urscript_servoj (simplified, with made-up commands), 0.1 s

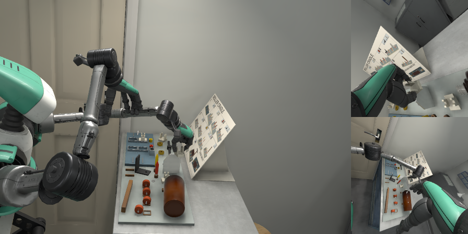R joints 133 45 -62 100 -69 97 -157, 405 -101 1235, 0 -1 -100, 71 71 -1, 96, tips 15 -12 123, 21 106 124, 4 106 125, -13 107 122, -28 104 102. L joints 103 15 -70 63 41 -96 41, 694 119 1001, -4 31 -95, -99 -14 0, 15, tips 15 -25 124, 15 -65 125, 7 -45 63, -10 -42 56, -22 -42 51. Torso joints 169. Base. Camera 260 -1162 1648, 28 89 -35, 96 -26 10
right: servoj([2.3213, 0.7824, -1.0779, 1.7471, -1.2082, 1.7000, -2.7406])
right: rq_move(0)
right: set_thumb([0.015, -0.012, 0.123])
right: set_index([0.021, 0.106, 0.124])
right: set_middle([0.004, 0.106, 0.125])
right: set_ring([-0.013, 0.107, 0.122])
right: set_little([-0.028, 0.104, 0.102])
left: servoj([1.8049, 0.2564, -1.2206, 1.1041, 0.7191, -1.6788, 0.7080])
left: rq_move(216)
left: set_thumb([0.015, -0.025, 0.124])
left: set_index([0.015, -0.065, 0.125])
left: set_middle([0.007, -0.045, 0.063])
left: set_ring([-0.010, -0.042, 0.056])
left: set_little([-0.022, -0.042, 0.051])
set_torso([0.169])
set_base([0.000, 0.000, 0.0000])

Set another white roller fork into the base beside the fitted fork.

right: servoj([2.3213, 0.7815, -1.0783, 1.7465, -1.2087, 1.7001, -2.7406])
left: servoj([1.8377, 0.3149, -1.1937, 1.1486, 0.7134, -1.7962, 0.7612])
left: rq_move(255)
left: set_thumb([0.016, -0.037, 0.121])
left: set_index([0.017, -0.054, 0.122])
left: set_middle([0.007, -0.045, 0.062])
left: set_ring([-0.011, -0.042, 0.056])
left: set_little([-0.021, -0.041, 0.052])
